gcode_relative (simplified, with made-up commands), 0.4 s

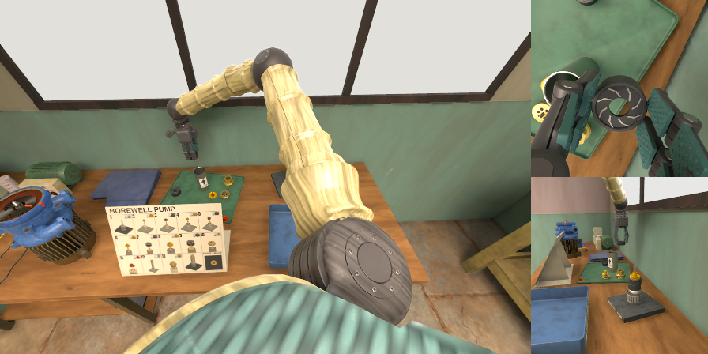R 861 -525 198, 1 0 -100, 64 -77 1, 48. Base. Head -55 45. Camera 96 -68 848, 40 -58 -71, -82 -57 0

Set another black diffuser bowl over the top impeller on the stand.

G91 G1 X-80.5 Y-47.9 Z10.9 A0.0 B0.0 C0.0 S44.1
